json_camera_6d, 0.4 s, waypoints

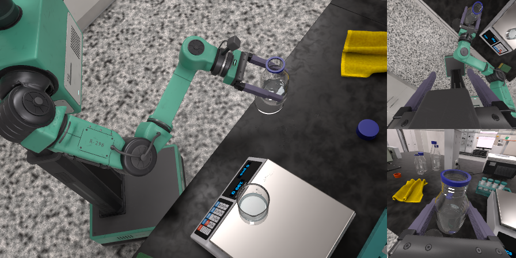R 216 -112 937, 94 32 10, -26 88 -40, 69. L -55 -315 776, 15 45 88, 12 87 -47, 80. Camera 1851, -15 -45 -88
{"right": {"position": [0.216, -0.112, 0.937], "rotation": [0.211, -0.349, -0.913, -0.259, 0.881, -0.396], "gripper": 0.069}, "left": {"position": [-0.055, -0.315, 0.776], "rotation": [0.981, -0.179, -0.072, 0.124, 0.873, -0.472], "gripper": 0.080}}

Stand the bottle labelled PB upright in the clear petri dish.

{"right": {"position": [0.226, -0.130, 1.026], "rotation": [0.214, -0.370, -0.904, -0.236, 0.878, -0.416], "gripper": 0.059}, "left": {"position": [-0.056, -0.316, 0.776], "rotation": [0.981, -0.179, -0.073, 0.124, 0.872, -0.473], "gripper": 0.080}}
